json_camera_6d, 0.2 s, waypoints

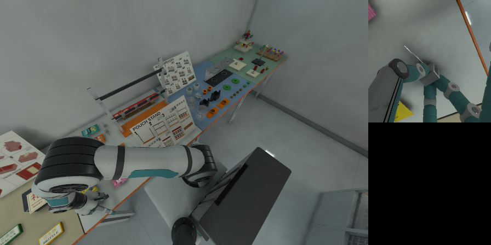R -486 458 699, 0 58 82, -67 61 -43, 11, tips 0 -15 146, 110 -36 132, 7 11 147, -7 11 146, -110 -35 132. Base. Camera 863, 0 -57 -82
{"arm": {"position": [-0.486, 0.458, 0.699], "rotation": [0.743, 0.550, -0.382, -0.669, 0.606, -0.430], "gripper": 0.011, "thumb": [0.000, -0.015, 0.146], "index": [0.110, -0.036, 0.132], "middle": [0.007, 0.011, 0.147], "ring": [-0.007, 0.011, 0.146], "little": [-0.110, -0.035, 0.132]}, "base": [0.000, 0.000, 0.000]}

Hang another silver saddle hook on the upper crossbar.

{"arm": {"position": [-0.486, 0.455, 0.695], "rotation": [0.743, 0.550, -0.382, -0.669, 0.606, -0.430], "gripper": 0.000, "thumb": [0.000, 0.002, 0.136], "index": [0.104, -0.034, 0.137], "middle": [0.000, -0.002, 0.138], "ring": [0.000, -0.002, 0.138], "little": [-0.104, -0.033, 0.137]}, "base": [0.000, 0.000, 0.000]}
